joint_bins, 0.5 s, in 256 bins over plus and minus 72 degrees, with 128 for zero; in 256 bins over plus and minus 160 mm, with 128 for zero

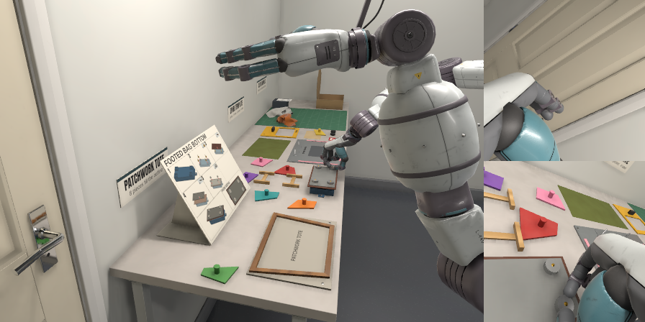R joints 99 68 -101 109 38 -69 98, 685 -443 48, 1 2 -100, 76 -65 -1, 8, tips 24 37 132, 26 75 136, 9 55 79. L joints 69 24 2 114 11 -81 107, 838 366 589, 89 -45 -9, -43 -88 19, 119, tips 21 14 152, 30 -130 154, 6 -130 154. Torso joints 483. Base. Camera 672 1017 636, 26 -89 -36, -96 -28 -1

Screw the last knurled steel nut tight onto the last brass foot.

123 105 140 102 165 71 209 0 128 128 128 128 128 128 128 128 128 128 128 128 128 128 128 128 255 128 128 128 128 128 128 128 128 128 128 128 128 128
